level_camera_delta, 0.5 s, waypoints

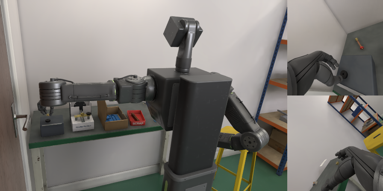R 327 563 1215, -64 -6 76, 77 -4 64, 81, tips 13 -10 103, 18 89 104, 3 90 105, -11 90 102, -24 88 86. L -485 525 1047, -1 100 0, 94 0 -35, 25, tips 12 -21 104, 20 -58 105, 5 -58 105, -8 -34 55, -18 -33 50. Base. Camera 653, 3 34 94, 100 -8 0

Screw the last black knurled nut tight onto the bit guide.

R500500500i500500500r500500500 L498540501500500499503t500502500i500498500m500498500r500500500l500500500 B500500500
